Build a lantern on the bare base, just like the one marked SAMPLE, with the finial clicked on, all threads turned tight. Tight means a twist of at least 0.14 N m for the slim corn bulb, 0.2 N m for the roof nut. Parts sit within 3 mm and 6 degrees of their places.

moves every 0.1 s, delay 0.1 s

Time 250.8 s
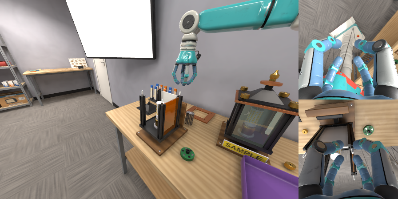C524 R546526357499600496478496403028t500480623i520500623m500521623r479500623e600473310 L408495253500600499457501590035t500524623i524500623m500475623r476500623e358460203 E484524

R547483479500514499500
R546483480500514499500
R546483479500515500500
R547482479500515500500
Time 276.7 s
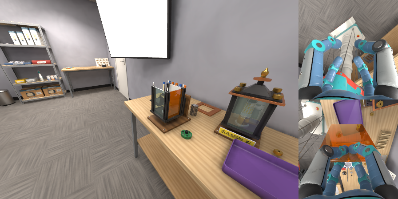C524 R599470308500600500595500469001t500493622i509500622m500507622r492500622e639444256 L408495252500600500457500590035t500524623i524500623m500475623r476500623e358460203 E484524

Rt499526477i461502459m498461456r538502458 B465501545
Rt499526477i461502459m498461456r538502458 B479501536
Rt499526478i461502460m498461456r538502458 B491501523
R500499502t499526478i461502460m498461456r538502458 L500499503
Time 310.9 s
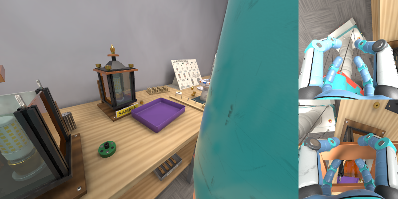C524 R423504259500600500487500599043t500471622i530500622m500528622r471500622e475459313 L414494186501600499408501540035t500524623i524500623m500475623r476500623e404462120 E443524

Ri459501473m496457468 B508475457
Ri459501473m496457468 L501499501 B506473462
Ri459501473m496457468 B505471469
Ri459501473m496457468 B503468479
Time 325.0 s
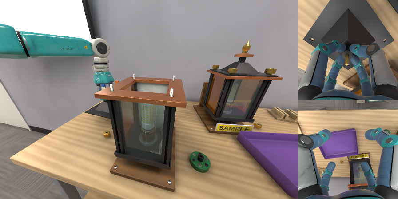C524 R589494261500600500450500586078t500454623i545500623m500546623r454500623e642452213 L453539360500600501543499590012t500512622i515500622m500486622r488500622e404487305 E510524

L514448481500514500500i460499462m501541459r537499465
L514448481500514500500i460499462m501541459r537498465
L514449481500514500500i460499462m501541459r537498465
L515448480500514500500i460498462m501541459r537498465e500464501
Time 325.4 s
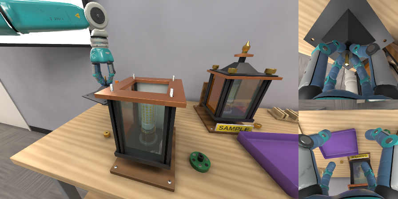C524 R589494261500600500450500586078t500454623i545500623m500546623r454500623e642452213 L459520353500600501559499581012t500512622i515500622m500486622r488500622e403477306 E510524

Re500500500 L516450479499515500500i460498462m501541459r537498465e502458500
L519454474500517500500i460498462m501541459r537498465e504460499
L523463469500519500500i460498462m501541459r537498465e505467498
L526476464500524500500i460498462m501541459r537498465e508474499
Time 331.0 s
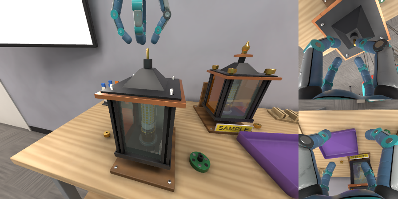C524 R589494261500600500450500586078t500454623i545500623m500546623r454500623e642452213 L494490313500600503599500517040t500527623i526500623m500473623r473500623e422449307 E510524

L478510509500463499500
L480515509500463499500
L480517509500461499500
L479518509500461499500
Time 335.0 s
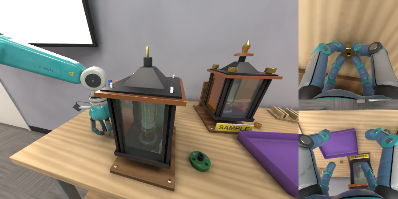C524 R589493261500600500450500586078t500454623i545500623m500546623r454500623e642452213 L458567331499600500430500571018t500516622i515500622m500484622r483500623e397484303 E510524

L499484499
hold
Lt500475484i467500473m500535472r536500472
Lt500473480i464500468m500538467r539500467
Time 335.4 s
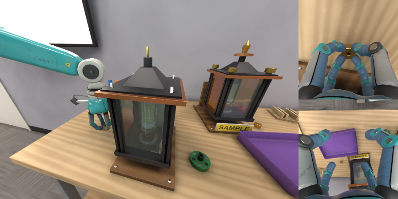C524 R589494261500600500450500586078t500454623i545500623m500546623r454500623e642452213 L458564331499600500430500571018t500515622i515500622m500484622r483500623e396482303 E510524

Lt500470477i461500463m500540462r541500462
hold
L501496499
L504484499500501499500
L506469499500503499500
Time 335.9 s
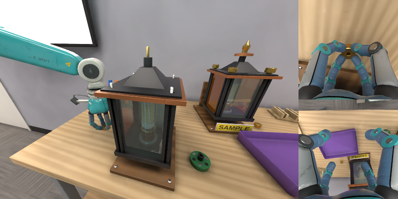C524 R589493261500600500450500586078t500454623i545500623m500546623r454500623e642452213 L459559330500600500431500572017t500515622i514500622m500485622r484500622e396480303 E510524

L508457498500504500500e501474502
L511450497500505500500e503472502
L512446498500506500500e504473502
L511446498500506500500
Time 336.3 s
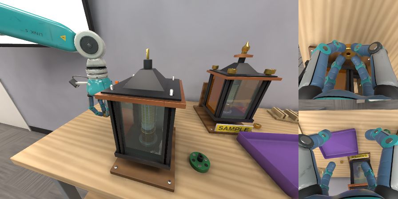C524 R589494261500600500450500586078t500454623i545500623m500546623r454500623e642452213 L464538330500600500437500578017t500515622i514500622m500485622r484500622e397469303 E510524

L512446497500506500500
L514446497500506500500
L518449496500508500500
L523451496500511500500
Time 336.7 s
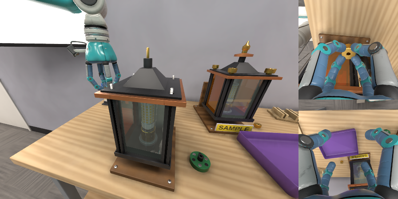C524 R589494261500600500450500586078t500454623i545500623m500546623r454500623e642452213 L469518329500600500444500583017t500515622i514500622m500485622r484500622e400459304 E510524

L531456495500515501500
L538463494500518501500
L543467493500522500500
L544471492500523500500
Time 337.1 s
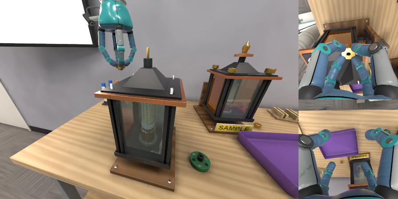C524 R589494261500600500450500586078t500454623i545500623m500546623r454500623e642452213 L485501326500600500469500595017t500515622i514500622m500485622r484500622e415452307 E510524

L547476492500523499500
L549485492500522499500
L548501492500522500500
L546514492500523500500
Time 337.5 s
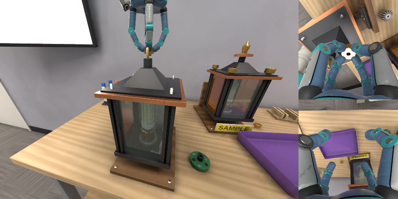C524 R589494261500600500450500586078t500454623i545500623m500546623r454500623e642452213 L507496322500600500504500600017t500515622i514500622m500485622r484500622e435450308 E510524

L538517493500520500500
L528513495500514500500
L515506496500507499500
L504501498501502499500
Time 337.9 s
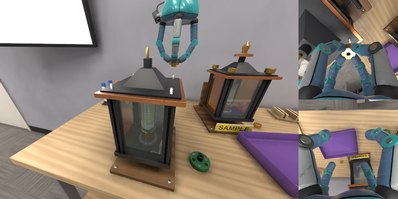C524 R589494261500600500450500586078t500454623i545500623m500546623r454500623e642452213 L520502320500600500526500596017t500515622i514500622m500485622r484500622e447454307 E510524

hold
hold
hold
L500498499t500471478m499540462
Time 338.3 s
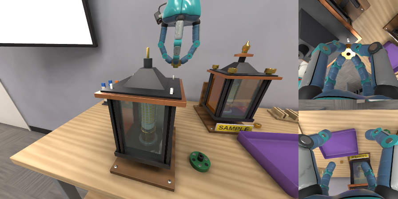C524 R589494261500600500450500586078t500454623i545500623m500546623r454500623e642452213 L519502320500600500526500597017t500515622i514500622m500485622r484500622e447454307 E510524

L500503500m499540462
L499511501m499540462
L499514501m499540462
L499510500m499540462
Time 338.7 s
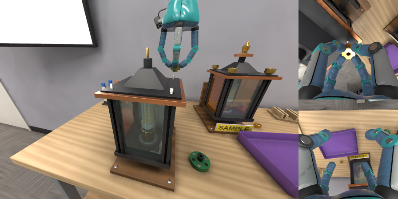C524 R589494261500600500450500586078t500454623i545500623m500546623r454500623e642452213 L519507320500600500526500597017t500515622i514500622m500485622r484500622e447456308 E510524

L500507499m499540462
L500506499m499540462
L500505499m499540462
Lm499540462
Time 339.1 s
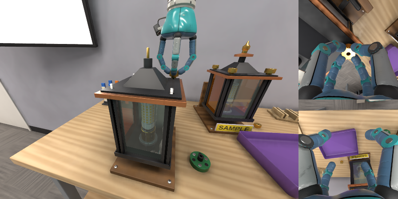C524 R589494261500600500450500586078t500454623i545500623m500546623r454500623e642452213 L519509321500600500526500597017t500515622i515500622m500485622r484500622e447457308 E510524

R500499499 Lm498540463
Lm498540463
Lm498540463
L501500498500507500500t499473481i463500467m498538467r538500467
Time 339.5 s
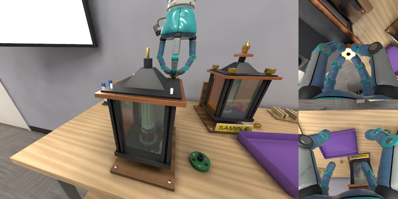C524 R589494261500600500450500586078t500454623i545500623m500546623r454500623e642452213 L519509321500600501527499596017t500515622i515500622m500485622r484500622e447458308 E510524

L501500499500520500500t499475483i465500470m498536470r537500470
L501501499499534500500t499476484i466500472m498535472r535500472
L501501499499546500500t499477485i467500474m498534474r535500474
L501501499500552500500t499477486i468500475m498533475r534500475
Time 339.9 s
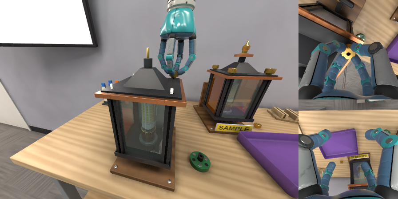C524 R589494261500600500450500586078t500454623i545500623m500546623r454500623e642452213 L519509321500600500574500567017t500515622i515500622m500484622r484500622e447459308 E510524

L500501499500554500500t499478486m498533475r533500475
L500501499500555500500i469500476m498532476r533500476
L500501499500554500500m498532476
L500501499500553500500t499478487m498532477r532500477
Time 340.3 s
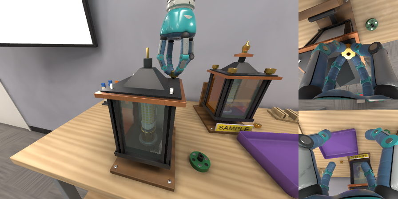C524 R589494261500600500450500586078t500454623i545500623m500546623r454500623e642452213 L519509321501600500600499492018t500516622i515500622m500485622r484500622e447460309 E510524

L500501499500554501500i469500477m498531477
L500501499500554501500m498531477
L500501499500554500500m498531478
L499501499499554500500m498531478
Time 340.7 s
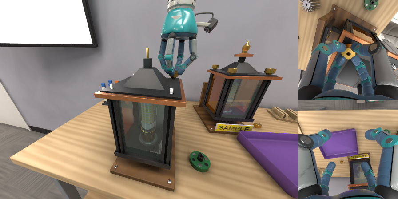C524 R589494261500600500450500586078t500454623i545500623m500546623r454500623e642452213 L519509321500600500570500429018t500516622i515500622m500484622r484500622e447461309 E510524

L499501499499554501500t499479487m497531478
L499501499500554501500m497531478
L499501499500553500500m497531478
L499501499500554500500m497531478
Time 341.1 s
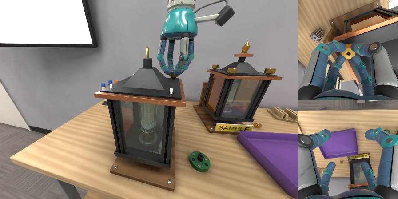C524 R589494261500600500450500586078t500454623i545500623m500546623r454500623e642452213 L519509321500600500497500400018t500516622i515500622m500485622r484500622e447462309 E510524

L499501500500555500500m497531478
L499501500500554501500m497531478
L499501500500554501500t499478487m497531478
L499501500500549501500t500489495i483500491m498517491r518500491
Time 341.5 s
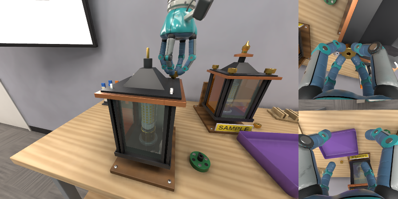C524 R589494261500600500450500586078t500454623i545500623m500546623r454500623e642452213 L519509321500600500419500442018t500516622i515500622m500485622r484500622e447463309 E510524

L499501500500540500500t500501500i499500500m500501500r501500500
Lt500501500i501500500m500499500r499500500
L499501500500492500500t500503500i502500500m500498500r498500500
L499501500500469501500t500503499i503500499m500497499r497500499
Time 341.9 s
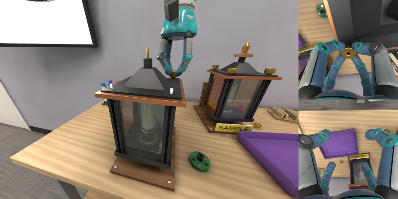C524 R589494261500600500450500586078t500454623i545500623m500546623r454500623e642452213 L519510321500600500413500451023t500519623i518500623m500482623r481500623e447463309 E510524

L500499500500454500500t500507500i508500500m500492500r493500500
L500497500500448500500i509500500m500491500r493500500
L499496499500447500500t500505501m500494501
L500497499500447500500i503500500
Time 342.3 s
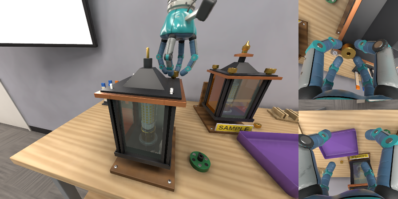C524 R589494261500600500450500586078t500454623i545500623m500546623r454500623e642452213 L519509321500600500472500404038t500525623i526500623m500474623r475500623e447462309 E510524

L500498499500446500500
L500498499501447500500
L500498499501446500500
L500499499500447499500
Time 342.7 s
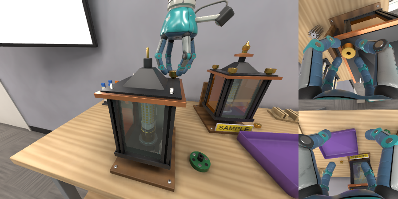C524 R589494261500600500450500586078t500454623i545500623m500546623r454500623e642452213 L519509321500600500551500414038t500526623i526500623m500474623r474500623e447461308 E510524

L499499499500446499500
L499498499500446500500
L500498499500446500500
L500499499500447500500
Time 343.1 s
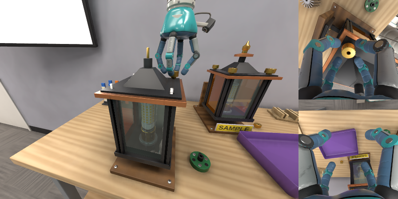C524 R589494261500600500450500586078t500454623i545500623m500546623r454500623e642452213 L519509321500600500598500480038t500526623i526500623m500474623r474500623e447460308 E510524

L500499499500446500500
L500499500501446500500
L500498500501446500500
L500498499500446500500
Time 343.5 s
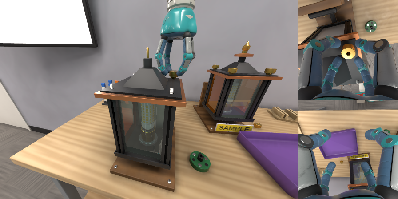C524 R589494261500600500450500586078t500454623i545500623m500546623r454500623e642452213 L519509321500600500582500557038t500526623i526500623m500474623r474500623e447458308 E510524

L500499499500446500500
L500499499500446500500
L500498499500447500500
L499499499500447500500t500495500i496500500m500505500r504500500
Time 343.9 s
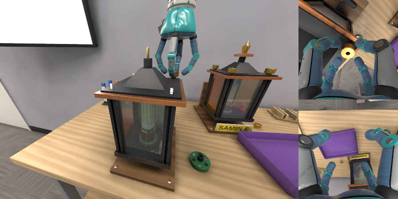C524 R589494261500600500450500586078t500454623i545500623m500546623r454500623e642452213 L519509321500600500524500597038t500526623i526500623m500474623r474500623e447456308 E510524

L499500499500446500500
L500500499500446500500t500495500i496500500m500506500r504500500
L500500499500446500500t500495500i496500500m500506500r505500500
L500499499500451500500t500495500i496500500m500506500
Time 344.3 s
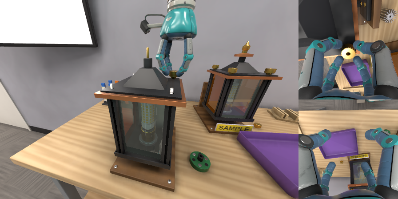C524 R589494261500600500450500586078t500454623i545500623m500546623r454500623e642452213 L519509321500600500445500584027t500520623i522500623m500480623r479500623e447455307 E510524

L500499499500460500500t500495500i496500500m500506500r505500500
Lt500500499i496500500m500506500r505500500
L500499499500508500500t500501499i496500500m500501499r505500500
L500499499500529500500i496500500r501500500
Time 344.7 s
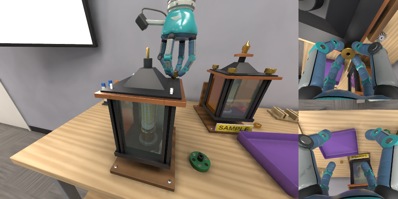C524 R589494261500600500450500586078t500454623i545500623m500546623r454500623e642452213 L519509321500600500428500570023t500519623i518500623m500483624r482500624e447454307 E510524

L499499500500543500500t500499500i499500500m500505498r502500499
L499499500500549500500t500489496i486500493m500518492r515500492
L500499499500550500500t500483491i477500486m500528484r525500485
L500499500500550500500t500483491i476500485m500528483r525500485
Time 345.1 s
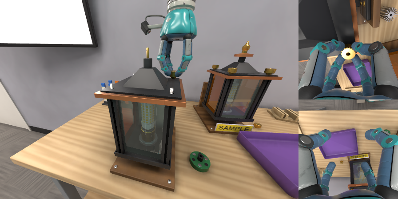C524 R589494261500600500450500586078t500454623i545500623m500546623r454500623e642452213 L519510321500600500484500599019t500517623i517500623m500484623r484500623e447456308 E510524

L499498500501551500500i477500486
L499498500501550500500
L500498500500550500500
L500498500500551500500t500483490i476500485m500528482r525500484
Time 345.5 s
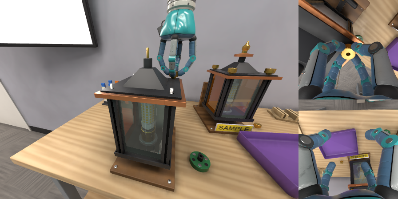C524 R589494261500600500450500586078t500454623i545500623m500546623r454500623e642452213 L519510321500600500565500576018t500516622i516500622m500485623r484500623e447458308 E510524

L500498500500551500500t500481489i473500483m500531479r528500482
L500498500500551500500t500479487i471500480m500533476r531500479
L500498500500551500500t500478486i470500478m500534474r532500477
L500498500500551500500
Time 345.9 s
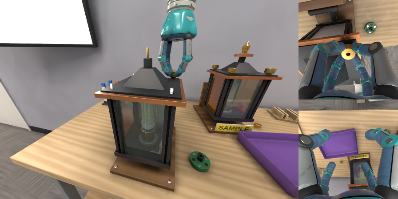C524 R589494261500600500450500586078t500454623i545500623m500546623r454500623e642452213 L519510321500600500598500517018t500516622i516500622m500485623r484500623e447459308 E510524

L500498500500550500500
L500498500500551500500
L500498500500552500500
L500498500500551500500
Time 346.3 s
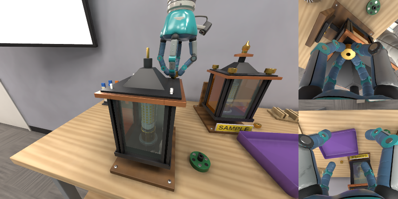C524 R589494261500600500450500586078t500454623i545500623m500546623r454500623e642452213 L519510321500600500577500436018t500516622i516500622m500485623r484500623e447461309 E510524

L500498499500550500500
L500498499500551500500
L500498499499551500500t500480488i473500482m500532477r529500480
L500498499499551500500t500485492i479500488m500526484r523500486
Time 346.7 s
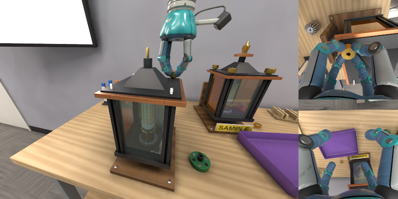C524 R589494261500600500450500586078t500454623i545500623m500546623r454500623e642452213 L519510321500600500510500400018t500516622i516500622m500485623r484500623e447462309 E510524

L500498499500551500500
L500498499500551500500t500484491
L500498499500551500500m500527483
L500498499500546500500t500492496i488500495m500514493r513500494
